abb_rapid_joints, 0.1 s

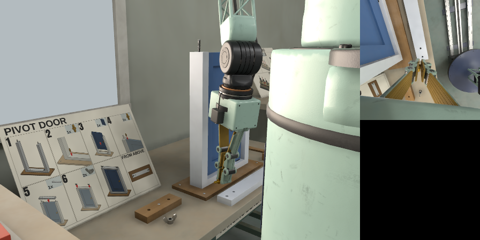R joints 41 63 137 -8 -27 77, 440 -326 91, 14 -3 -99, -93 35 -14, 6. Torso joints 222. Base. Camera -28 397 455, 64 -73 -23, -75 -66 -1
MoveAbsJ [41.0,63.1,136.8,-8.4,-27.1,77.1], vmax, fine, tool0;
g_MoveTo 6.3;
Set_torso [221.6];
Set_base [0.0,0.0,0.0];

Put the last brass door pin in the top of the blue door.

MoveAbsJ [45.4,61.5,139.3,-16.1,-33.3,71.3], vmax, fine, tool0;
g_MoveTo 0.0;
